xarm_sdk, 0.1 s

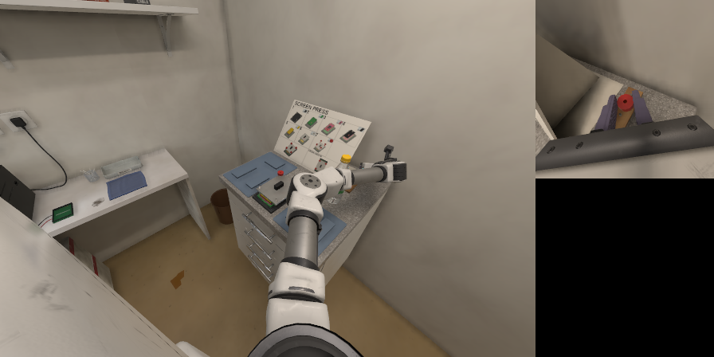R 1043 -54 66, 79 29 -55, 34 -94 0, 27. Base. Camera 246 39 557, 68 36 -64, 46 -89 0
arm.set_servo_cartesian([1043.1, -54.4, 66.2, 179.5, -56.8, 20.6])
arm.set_gripper_position(207)
base.move(0.0, 0.0, 0.0)

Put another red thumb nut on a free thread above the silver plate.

arm.set_servo_cartesian([990.8, -55.8, 74.2, 179.5, -56.7, 20.6])
arm.set_gripper_position(148)
base.move(-0.1, -0.1, 0.0)
